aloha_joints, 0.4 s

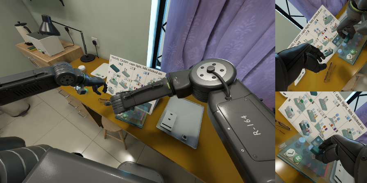R joints 98 -12 -115 97 60 -81 124, 417 140 879, 0 -1 -100, 99 -10 0, 10, tips 14 28 104, 20 51 106, 6 51 105, -9 36 47, -17 32 45. L joints 112 90 -117 130 78 -50 14, 421 298 964, 0 0 -100, -87 49 0, 11, tips 13 -27 104, 20 -51 105, 5 -51 105, -9 -34 56, -18 -32 50. Torso joints 703. Base. Head 14 49. Camera 129 22 1371, 64 16 -75, 25 -97 0
[1.963, 1.576, -2.041, 2.270, 1.366, -0.879, 0.246, 0.14, 0.013, -0.027, 0.104, 0.020, -0.051, 0.105, 0.005, -0.051, 0.105, -0.009, -0.034, 0.056, -0.018, -0.032, 0.050, 1.703, -0.212, -2.014, 1.698, 1.053, -1.409, 2.162, 0.13, 0.014, 0.028, 0.104, 0.020, 0.051, 0.106, 0.006, 0.051, 0.105, -0.009, 0.036, 0.047, -0.017, 0.032, 0.045, 0.703, 0.000, 0.000, 0.000, 0.251, 0.849]

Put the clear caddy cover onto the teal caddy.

[1.963, 1.576, -2.041, 2.270, 1.366, -0.880, 0.246, 0.14, 0.013, -0.028, 0.104, 0.020, -0.050, 0.105, 0.005, -0.050, 0.105, -0.009, -0.033, 0.056, -0.017, -0.033, 0.050, 1.682, -0.219, -2.036, 1.691, 1.026, -1.404, 2.180, 0.00, 0.016, 0.050, 0.095, 0.018, 0.039, 0.101, 0.005, 0.038, 0.098, -0.009, 0.035, 0.047, -0.017, 0.032, 0.046, 0.703, 0.000, 0.000, 0.000, 0.248, 0.848]
